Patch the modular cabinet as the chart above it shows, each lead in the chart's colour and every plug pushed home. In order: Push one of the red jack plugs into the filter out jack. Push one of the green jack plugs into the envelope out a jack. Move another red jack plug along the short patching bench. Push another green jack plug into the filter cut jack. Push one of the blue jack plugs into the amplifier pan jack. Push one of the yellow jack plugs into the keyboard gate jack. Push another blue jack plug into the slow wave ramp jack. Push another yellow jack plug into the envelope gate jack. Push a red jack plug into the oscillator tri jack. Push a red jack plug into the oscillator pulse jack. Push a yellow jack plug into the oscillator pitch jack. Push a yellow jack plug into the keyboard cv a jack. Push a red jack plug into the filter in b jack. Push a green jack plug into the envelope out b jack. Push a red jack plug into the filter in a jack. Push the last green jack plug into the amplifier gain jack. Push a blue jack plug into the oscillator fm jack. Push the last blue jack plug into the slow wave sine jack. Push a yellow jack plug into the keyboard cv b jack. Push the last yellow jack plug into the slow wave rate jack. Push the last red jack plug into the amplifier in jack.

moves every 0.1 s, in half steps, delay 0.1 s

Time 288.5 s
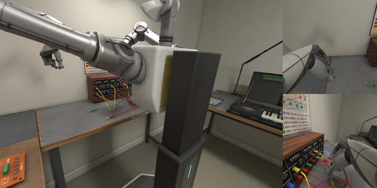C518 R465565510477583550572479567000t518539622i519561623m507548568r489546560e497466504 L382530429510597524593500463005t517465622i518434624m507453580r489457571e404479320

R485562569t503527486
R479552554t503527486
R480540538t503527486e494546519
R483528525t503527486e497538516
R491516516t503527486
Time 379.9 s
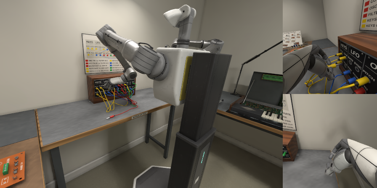C518 R553530575474597495479500598005t517535623i519566623m507547580r489544571e658481535 L434579503452583527574522563000t518460622i520438623m507452568r489453560e442480466

L492506506t503474487
L497502500t503474487i504524486
Lt503474487
L500498497t503474486
Lt503473486
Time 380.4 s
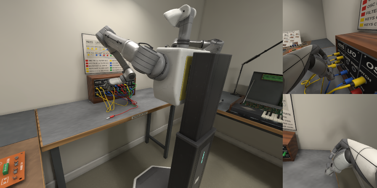C518 R553531575474597495479500598005t517535623i519566623m507547580r489544571e658481535 L432581505452583527574522563000t518460622i520438623m507452568r489453560e442482467

L498498499t504473486
L495498503500502500500t504473486
L491498508498504499500t504473486
L489500509498504499500t504473486
L489500509t504473486
L491498508500502500500t504473486
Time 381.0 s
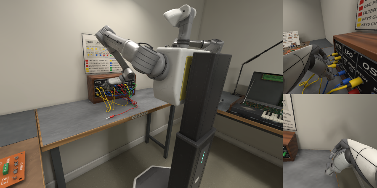C518 R553531575474597495479500598005t517535623i519566623m507547580r489544571e657481535 L430581507453584528576522561000t518460622i520438623m507452568r489453560e441482466

L491498508t504473486
L493498505t504473486
L495498503t504473486
Lt504473486
Lt504474486
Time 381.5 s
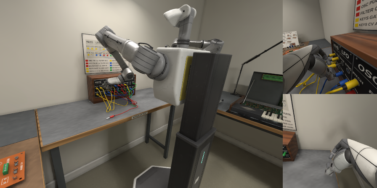C518 R553531575474597495479500598005t517535623i519566623m507547580r489544571e658481535 L428581509453584528576523561000t518460622i520438623m507452568r489453560e441482466

Lt504474486
Lt504474486
L501498498t504470484i505527482
L496498505t505468482i506529480
L488500511t505468481i506529479
L485500514t505467481
